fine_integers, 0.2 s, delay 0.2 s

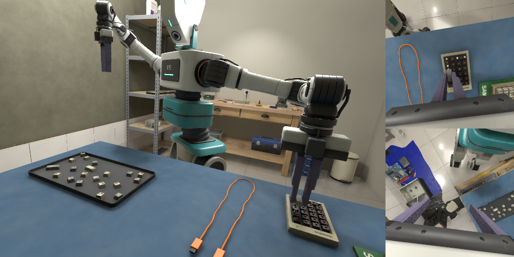R 394 -180 324, 0 0 -100, 0 100 0, 128. L 75 654 53, 0 0 -100, -60 80 0, 15. Camera 536 881 316, -51 -83 -25, -86 51 8
39436,-17975,32441,7,31409,26,12800,7531,65382,5290,-9943,29765,-62,1537

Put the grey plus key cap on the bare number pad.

39429,-17977,32437,-1,31410,25,12800,7656,65121,4280,-9940,29762,-63,754
